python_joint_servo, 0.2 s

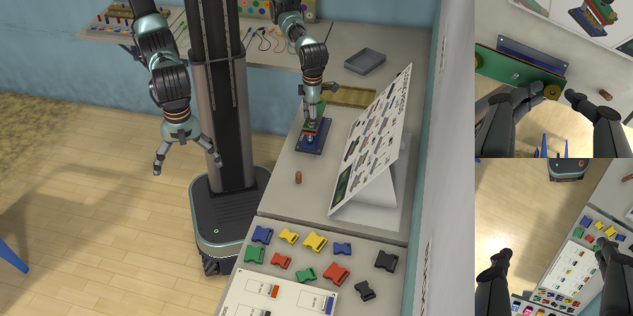R joints 45 -8 67 -6 -112 -87, 620 -171 322, 0 0 -100, 0 100 0, 126, tips 0 -75 146, 12 74 147, -12 74 147. L joints -21 0 117 0 -96 169, 301 238 126, 0 0 -100, 98 -19 0, 32, tips 0 25 145, 12 -24 146, -12 -24 146. Torso joints 901. Base. Camera 1468 -152 1102, -73 9 -68, 19 98 -8
right.servo_j([0.781, -0.143, 1.175, -0.111, -1.960, -1.513])
right.gripper.move(0.126)
right.move_thumb(0.000, -0.075, 0.146)
right.move_index(0.012, 0.074, 0.147)
right.move_middle(-0.012, 0.074, 0.147)
left.servo_j([-0.370, 0.002, 2.038, 0.004, -1.667, 2.953])
left.gripper.move(0.032)
left.move_thumb(0.000, 0.025, 0.145)
left.move_index(0.012, -0.024, 0.146)
left.move_middle(-0.012, -0.024, 0.146)
torso.move(0.901)
base.move(0.000, 0.000, 0.000)

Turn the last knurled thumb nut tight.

left.servo_j([-0.369, 0.001, 2.029, 0.004, -1.660, 2.926])
left.gripper.move(0.024)
left.move_thumb(0.000, 0.021, 0.145)
left.move_index(0.012, -0.020, 0.146)
left.move_middle(-0.012, -0.019, 0.146)
